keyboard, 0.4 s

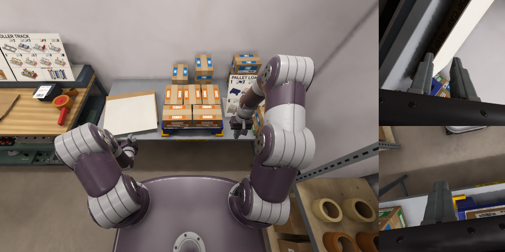R 244 707 381, -1 99 -17, -100 -1 0, 0. L -361 863 447, -17 43 89, -41 -85 33, 28. Base. Head 0 58. Camera 943, 0 85 53, 100 0 0

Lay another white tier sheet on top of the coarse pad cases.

R> a1 f2 L> a11 f16 w7 i11 e3 j12
